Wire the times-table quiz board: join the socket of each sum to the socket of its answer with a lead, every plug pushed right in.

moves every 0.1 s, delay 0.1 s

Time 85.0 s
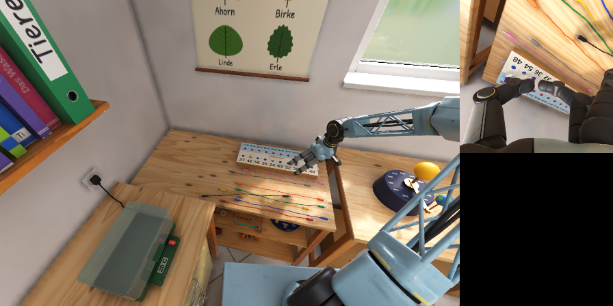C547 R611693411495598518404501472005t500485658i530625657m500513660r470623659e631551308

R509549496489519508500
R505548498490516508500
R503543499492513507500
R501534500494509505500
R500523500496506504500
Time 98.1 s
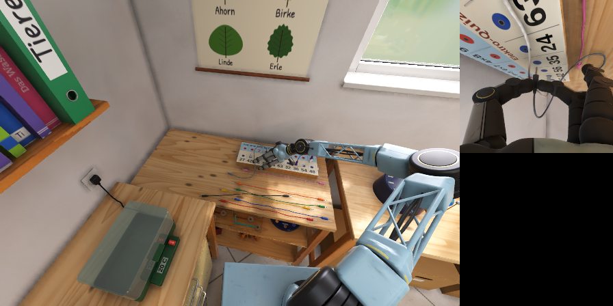C547 R558715450447570548436504423004t500484659i530595676m500511661r470607671e649611331

R500504499
R501505500
R500504500
R500503500
R500502500
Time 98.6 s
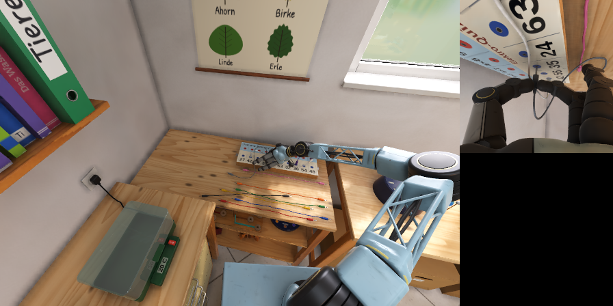C547 R558718450446568549436504423004t500484659i530595676m500511661r470607671e650614330

R500503500
R500503500
R500503500
R500504500
R500505500
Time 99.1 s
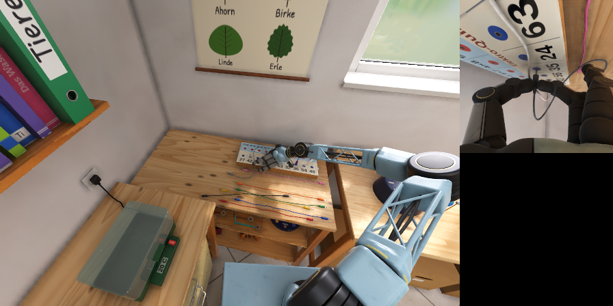C547 R558719450446568549436505423004t500484659i530595676m500511661r470607671e650615331

R500505500
R500505500
R500504500
hold
hold
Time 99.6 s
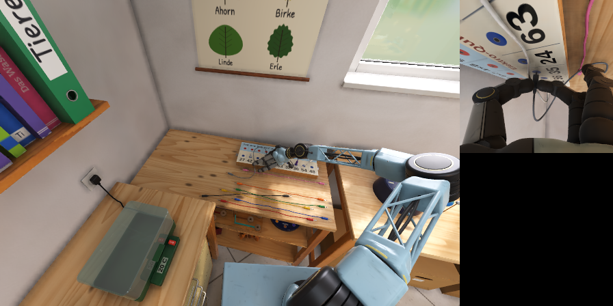C547 R558721450446568549436505423004t500484659i530595676m500511661r470607671e650616331

R500500500
hold
hold
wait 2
Rt500515490i500502499m500478485r500502499
Rt500508495i500514492m500489492r500508494
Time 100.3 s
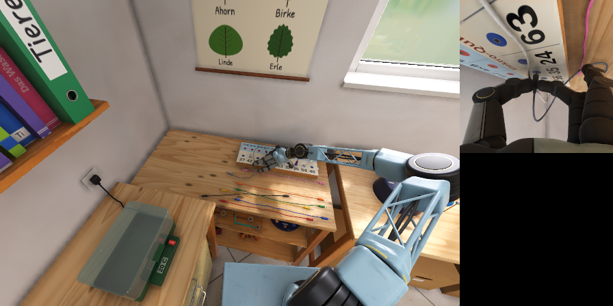C547 R558721450446568549436504423004t500484659i530595676m500511661r470608671e650616331

Rt500499499i500522487m500502498r500511491
Rt500496499i500517489m500507499
Ri500516489m500507500
Ri500511491
hold
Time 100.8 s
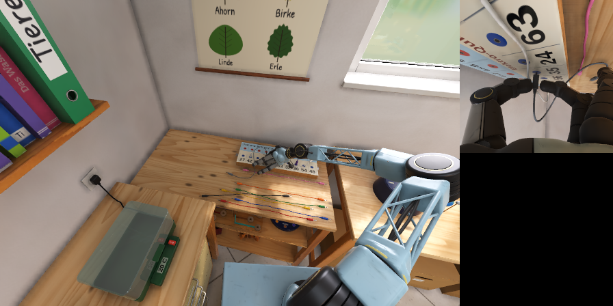C547 R558721450446568549436505423013t500481658i530619661m500517660r470613667e650616331

Rm500500501r500506495
R499498501499500500500m500499500
R497494502496501501500
R496492503494503502500
R495491503493503503500r500506495
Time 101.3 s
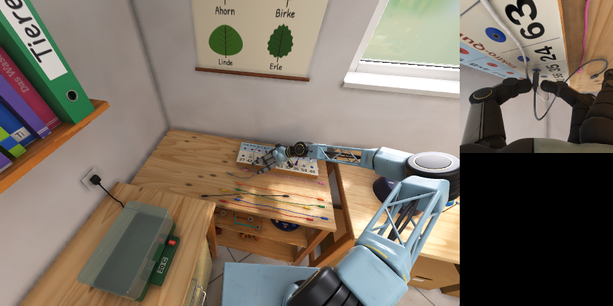C547 R558719450446570547435501424015t500480658i530624657m500518660r470614666e649616332

R495493503495502502500
hold
Rr500505496
Rr500505496
Rr500505496
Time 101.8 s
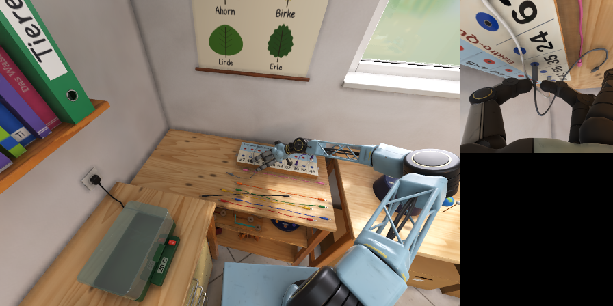C547 R556717451445571545433495426015t500480658i530624657m500517660r470618663e648614333

Rt500504500m500496500r500506495
Rt500505500m500495500
Rt500505500m500495500
Rt500504500m500495500
Rt500499500m500495500
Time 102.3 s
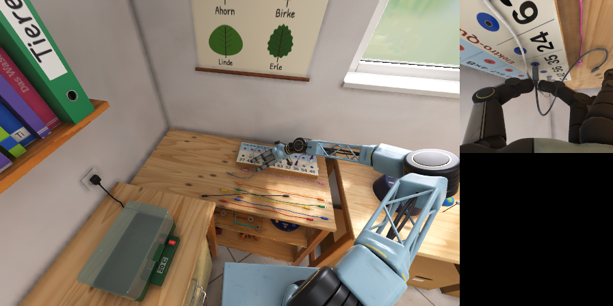C547 R556717451445571545433495426006t500484658i530624657m500513660r470623659e648614333

Rt500500499m500499499
Rt500506496i500497503m500491494r500499500
Rt500512493i500493506m500483489r500496503
Rt500516491i500493506m500477485r500493506
Ri500492506r500494505
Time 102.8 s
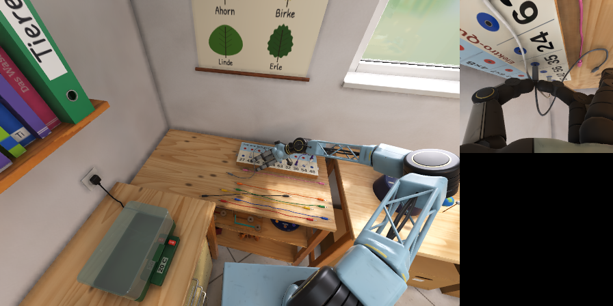C547 R556717451445571545433496426004t500484658i530620661m500511660r470617664e648614333

R500501500i500492506r500495504
R499504500t500516490i500492506m500476484r500495503
R499507500i500492505r500496503
R498509500i500492505
R498511500i500492505r500501499
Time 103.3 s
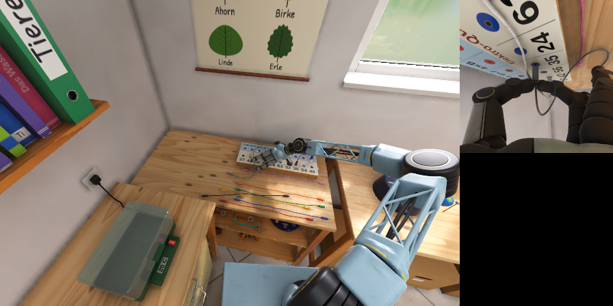C547 R556718452445571545433496426000t500485658i530608670m500508659r470607671e648614334

R500511499i500492505
R500512499
R500513499
R500512498
R500509498
